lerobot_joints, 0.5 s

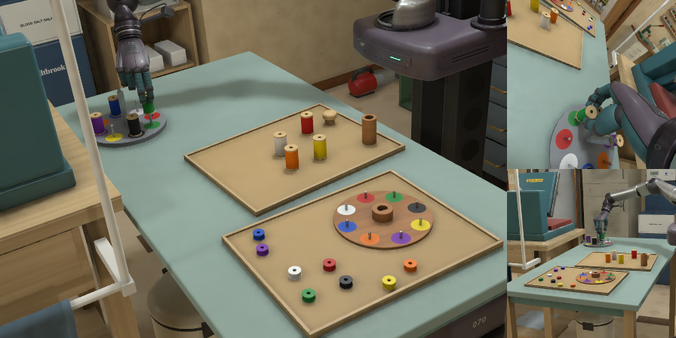R joints 50 79 51 37 -14 81 -100, 624 -272 874, 0 0 -100, 32 95 0, 21, tips 15 30 124, 24 66 125, 5 66 125, -10 42 56, -22 42 51. Torso joints 675. Base. Camera 1058 1156 1501, -38 -77 -51, -87 49 -10
{"j1.pos": 49.8, "j2.pos": 78.8, "j3.pos": 51.1, "j4.pos": 37.3, "j5.pos": -13.9, "j6.pos": 81.3, "j7.pos": -99.7, "grip.pos": 22, "thumb_x.pos": 14.9, "thumb_y.pos": 29.8, "thumb_z.pos": 123.9, "index_x.pos": 23.6, "index_y.pos": 65.6, "index_z.pos": 124.9, "middle_x.pos": 5.5, "middle_y.pos": 66.0, "middle_z.pos": 124.7, "ring_x.pos": -9.8, "ring_y.pos": 42.3, "ring_z.pos": 56.0, "little_x.pos": -22.0, "little_y.pos": 42.0, "little_z.pos": 51.0, "t1.pos": 675.5, "forward.pos": 0.0, "left.pos": 0.0, "turn_left.pos": 0.0}

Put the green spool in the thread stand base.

{"j1.pos": 49.1, "j2.pos": 82.3, "j3.pos": 50.2, "j4.pos": 35.7, "j5.pos": -14.4, "j6.pos": 80.0, "j7.pos": -101.9, "grip.pos": 6, "thumb_x.pos": 16.9, "thumb_y.pos": 44.3, "thumb_z.pos": 119.9, "index_x.pos": 23.1, "index_y.pos": 57.9, "index_z.pos": 122.5, "middle_x.pos": 5.5, "middle_y.pos": 59.5, "middle_z.pos": 122.5, "ring_x.pos": -9.9, "ring_y.pos": 42.4, "ring_z.pos": 55.8, "little_x.pos": -21.7, "little_y.pos": 42.0, "little_z.pos": 50.9, "t1.pos": 675.5, "forward.pos": 0.0, "left.pos": 0.1, "turn_left.pos": 0.0}
